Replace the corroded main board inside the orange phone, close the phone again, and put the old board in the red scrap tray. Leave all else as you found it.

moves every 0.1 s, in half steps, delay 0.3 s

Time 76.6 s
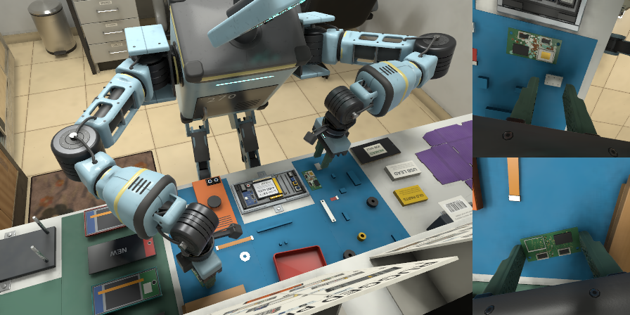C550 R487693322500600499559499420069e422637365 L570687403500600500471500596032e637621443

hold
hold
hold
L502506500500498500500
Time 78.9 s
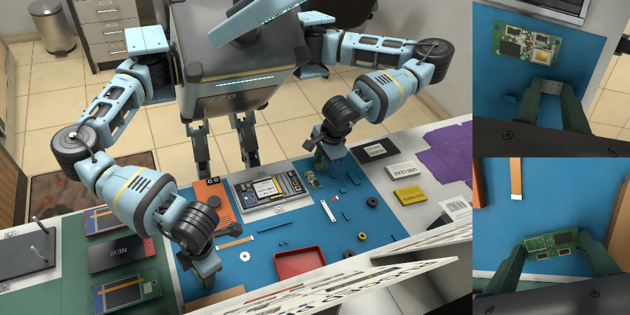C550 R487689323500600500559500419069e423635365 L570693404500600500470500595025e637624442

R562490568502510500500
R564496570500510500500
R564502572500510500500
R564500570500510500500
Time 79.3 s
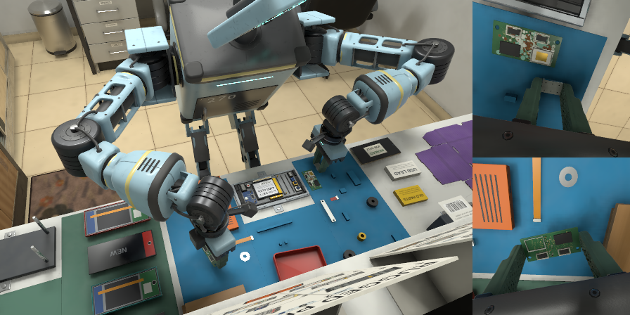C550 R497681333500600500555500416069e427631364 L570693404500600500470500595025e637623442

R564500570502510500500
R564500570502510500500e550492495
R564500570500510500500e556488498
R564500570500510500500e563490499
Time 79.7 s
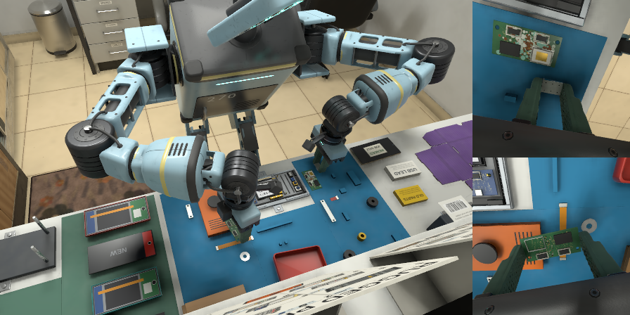C550 R511681349500600500548500412069e436631362 L570693404500600500470500595025e637623442

R566498568500508498500 L500502498
R564504570502508500500
R564496568500510500500
R562504568500510500500
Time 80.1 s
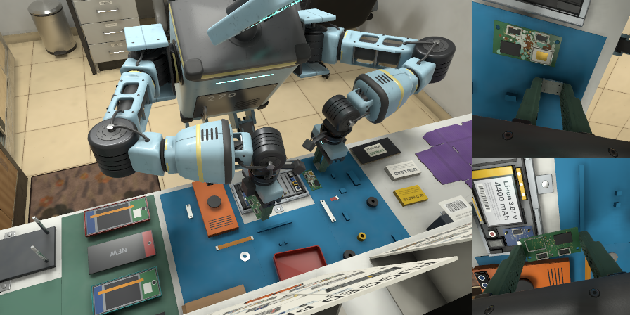C550 R525681364500600500541500409069e450629362 L570693404500600500470500595025e637623442

R557512561500508498500
R545520550500506500500e550502511
R526526529500504500500
R510524511
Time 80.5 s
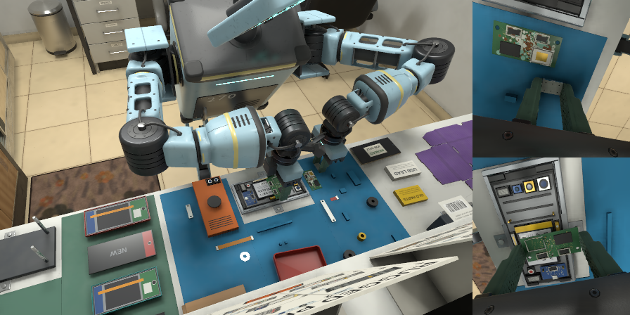C550 R538681379500600500535500406069e464629364 L570693404500600500470500595025e637623442

R502516500
R500506500
hold
hold
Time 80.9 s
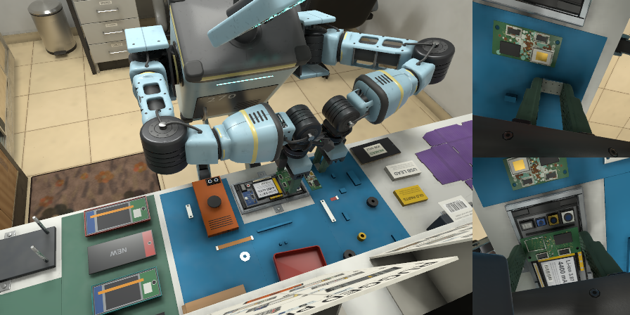C550 R543686385500600500533500405069e468631365 L570693404500600500470500595025e637624442

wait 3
R502504498
R502508498
R500510498
R500510500
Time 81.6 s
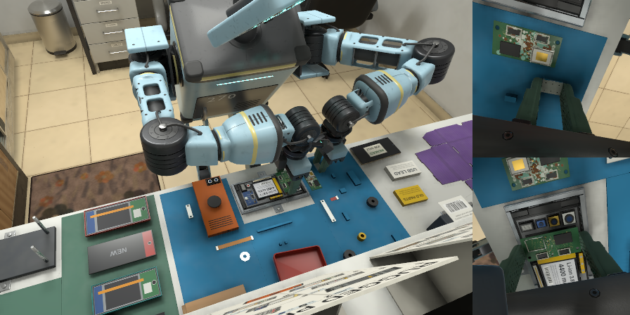C550 R543687385500600500533500406069e468631365 L570693404500600500470500595025e637624442

R500512500
R500516500
hold
hold
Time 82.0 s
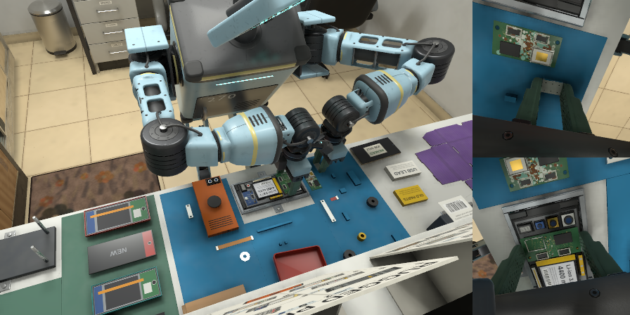C550 R543688384500600499533499406069e469631365 L570693404500600500470500595025e637624442

hold
R500506500
R500498500
R500488500
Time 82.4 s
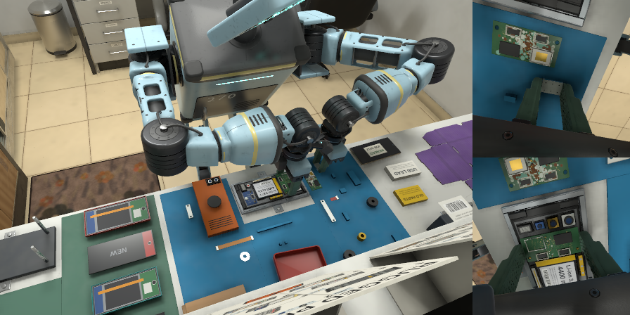C550 R543688384500600499533499406069e469631365 L570693404500600500470500595025e637624442

R500480500
R500490500
R500506498
R500510498
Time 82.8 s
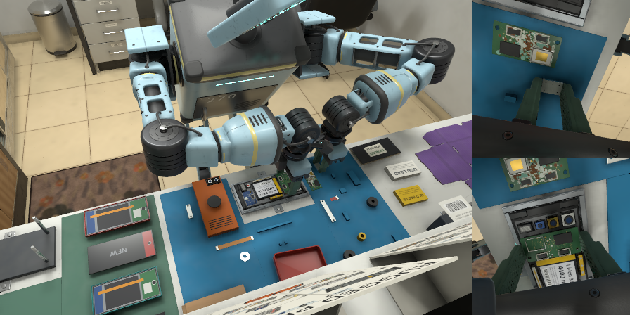C550 R543686384500600500533500406069e468631365 L570693404500600500470500595025e637624442

hold
hold
hold
hold
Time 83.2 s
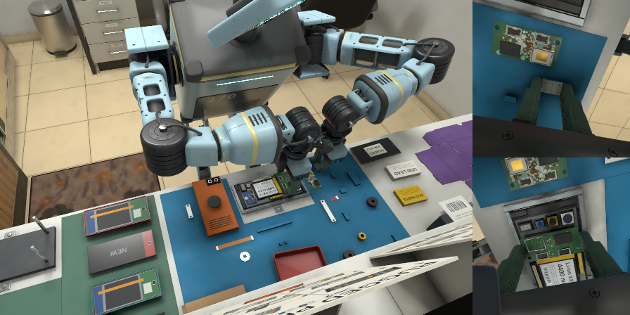C550 R543687384500600500533500406069e468631365 L570693404500600500470500595025e637624442

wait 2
R500504500500502500500
R500508500
R500510500
R500510500
R500510500
R500510500
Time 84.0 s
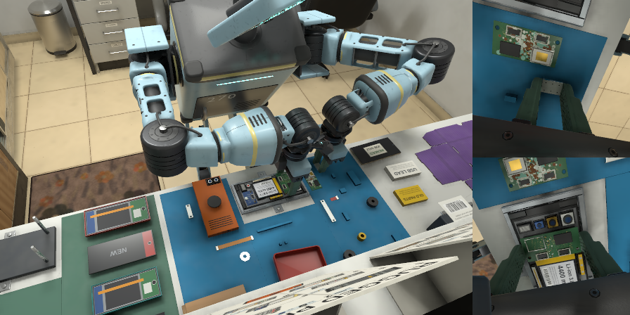C550 R543688384500600500532500405069e468632365 L570693404500600500470500595025e637624442

hold
hold
R500502500500500500510
R500502500500500500506
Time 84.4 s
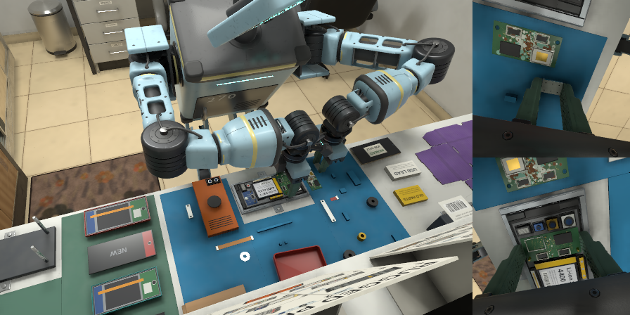C550 R543689384500600500532500405069e468633365 L570693404500600500470500595025e637624442

hold
hold
hold
hold
R500498500 L500498500
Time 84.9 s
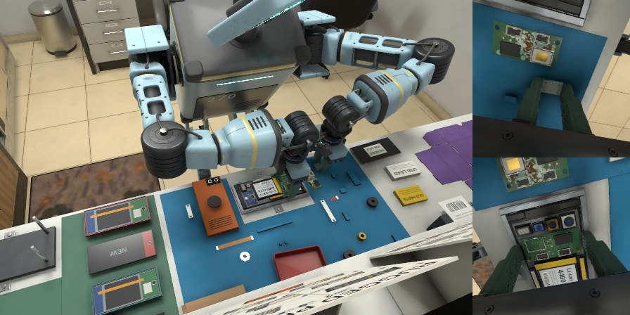C550 R543690384500600500532500405075e468633365 L570693404500600500470500595025e637624442

R500484498 L500486500
R495468495e496478501 L497470496
R481462476e473472496 L484454486
R464464457500500500460 L468446472
R449474438500500500460 L449458455
R439490428500500500460 L436478444e444478433
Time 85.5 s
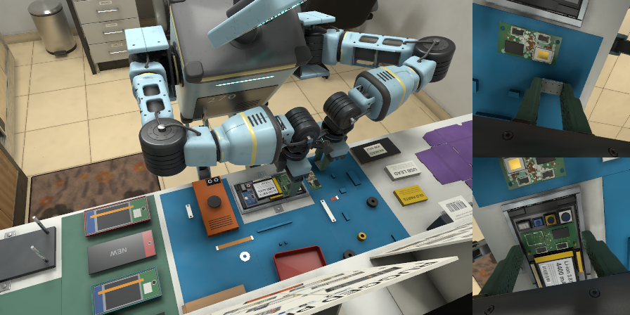C550 R541684382500600500532500405075e466629365 L569687403500600500470500595025e636621441

R437498424500498500465 L429492439500502500500e436484428
R437500424 L431500439e434494432
R437502426 L438512446e439504442
R437502426 L450520457e449508455
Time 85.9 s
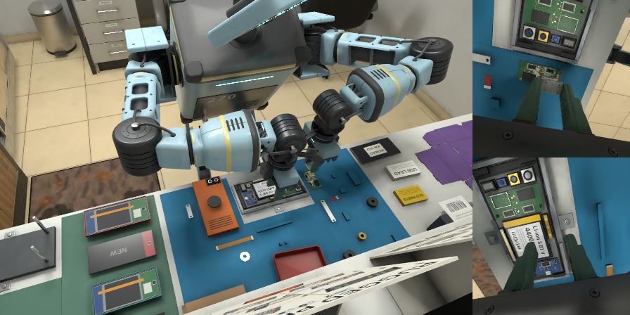C550 R529681367500600500532500405022e452628363 L556681391500600501470500595025e624616428

R437504424 L470524474
R439508426 L490524489
R449522436500500500500 L500516498
R461536451
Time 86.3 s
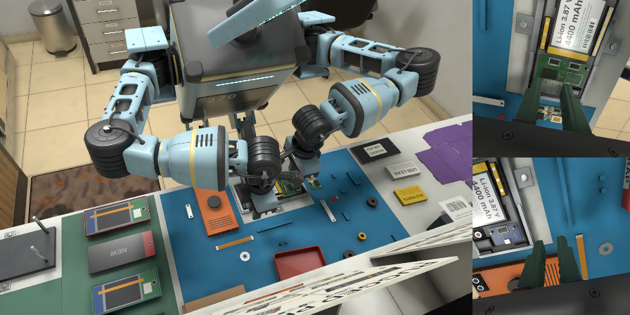C550 R516681351500600500533500406016e439630362 L545685382500600501471499596025e614617418

R476538473
R490530489
R500516500
hold
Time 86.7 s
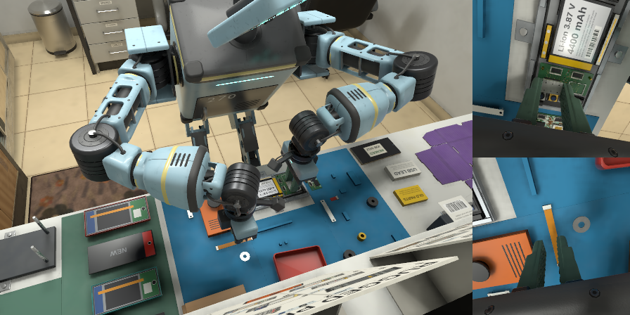C550 R507687340500600500533500405016e433634363 L545687382500600500471500596025e614619417

hold
hold
hold
L502508500
L502514500
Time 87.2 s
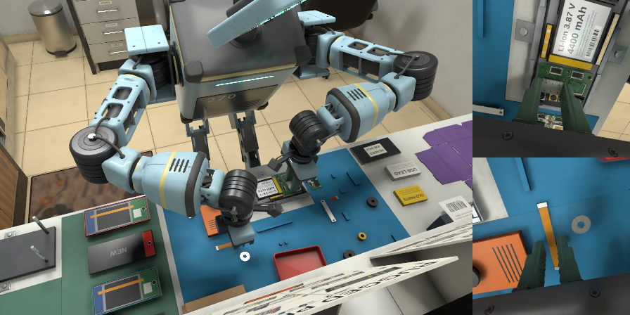C550 R507690340500600500533500406016e433635363 L545687382500600500471500596025e614619417

L500514500
L500510500
hold
hold
L500502500500502500510
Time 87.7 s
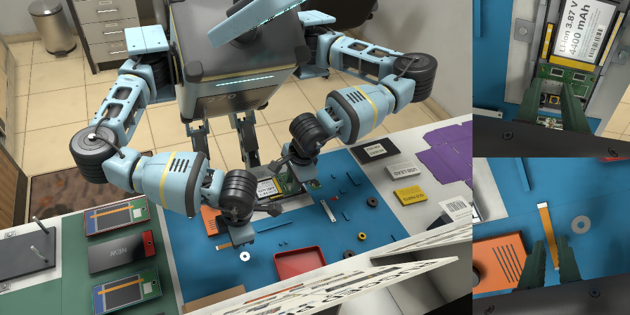C550 R507689340500600500533500406016e433635363 L545689382500600500471500596025e614620417

L500502500500502500505
hold
L499500504
L498498502
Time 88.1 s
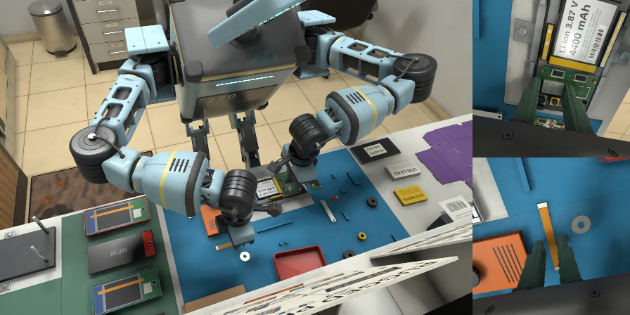C550 R507690340500600500533500406016e433635363 L546689382500600500471500596030e614620417

L498492502
L498486502
L498486502
L496490503500498500500
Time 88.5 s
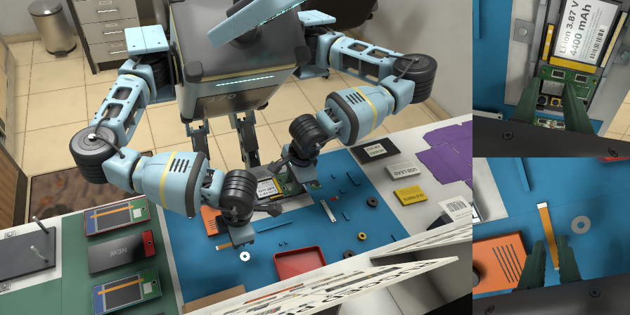C550 R507690340500600500533500406016e433635363 L546689382500600500471500596029e614620417

L498494500
hold
hold
L500500500500500500471
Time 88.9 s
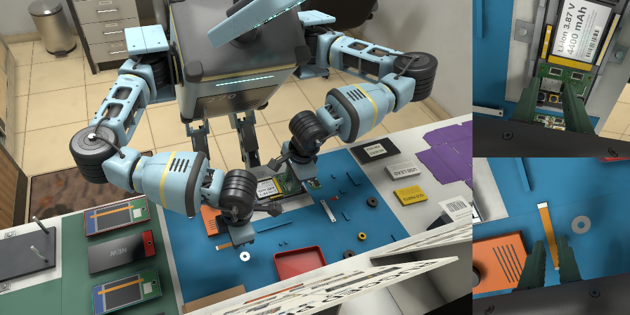C550 R507689340500600500533500406016e433635363 L545687382500600500470500596030e614619417

hold
hold
hold
hold
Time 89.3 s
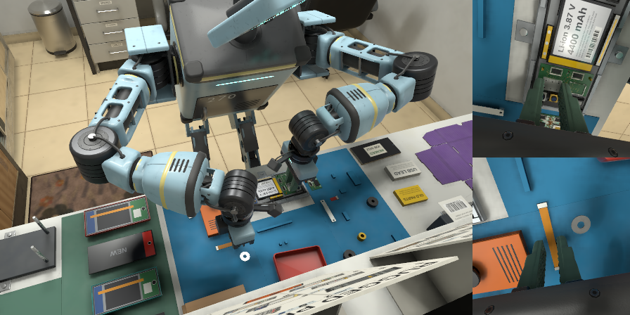C550 R507689340500600500533500406016e433635363 L545687382500600500470500596005e614619417

L500506500
L500512500
L500514500
L500516500
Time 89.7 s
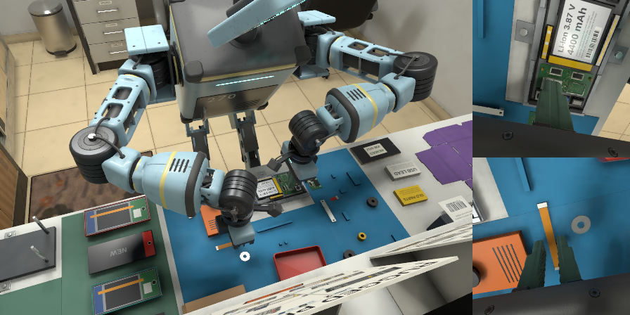C550 R507689340500600500533500406016e433635363 L545687382500600500470500596000e614619417

L500520500
L500524500
hold
hold
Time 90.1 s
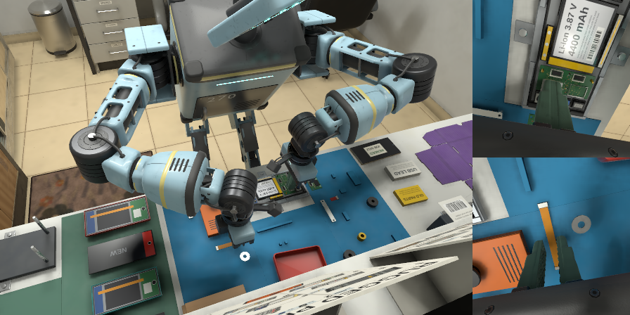C550 R507689340500600500533500406016e433635363 L545689382500600499470501596000e614620417

L500524502
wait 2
R502506498 L500512500
R502512498 L500500500
R502514498 L500486502e501488504
R500512500e502498500 L507472505e503480510
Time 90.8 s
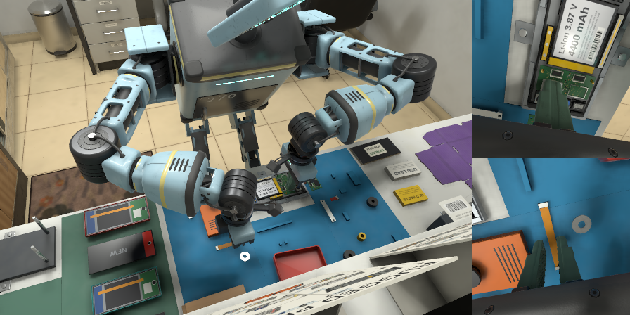C550 R507690340500600500533500406016e433636363 L545689382500600499470501596000e614620417

R500510502 L525466519e524480525
R500506500500502500500 L543470534500500502522e542484541
L559484548
R500504500500500500493 L568498551
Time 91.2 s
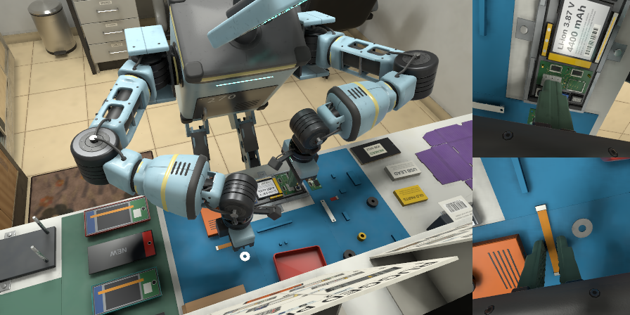C550 R507692340500600500533500406016e433636362 L547684384500600500470500596000e616617420

L559518546
L543532534
L525534521
L509526507
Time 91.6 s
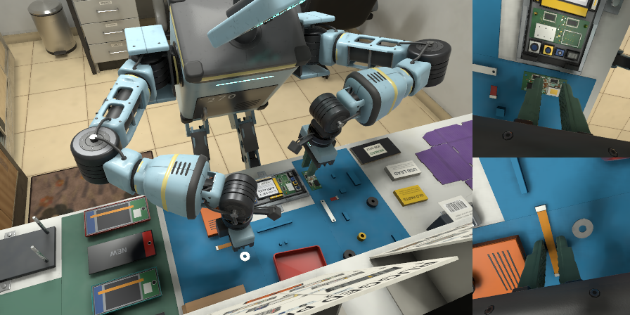C550 R507693340500600500532500405010e433636362 L560683394499600499470500596022e628618432

L500516500
hold
hold
hold
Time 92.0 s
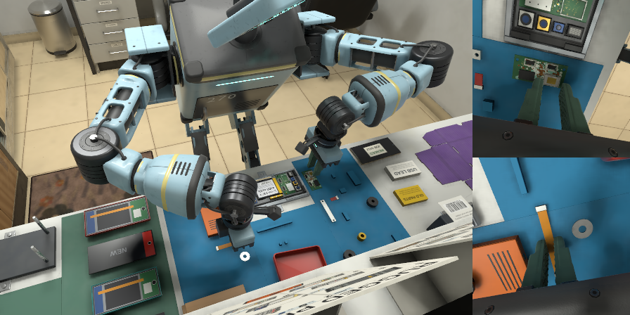C550 R507693340500600500532500405010e433636362 L564689396499600500471500596022e631621434

hold
L500504500
L500510498500502498500
L500514498
L500512500
L500510500
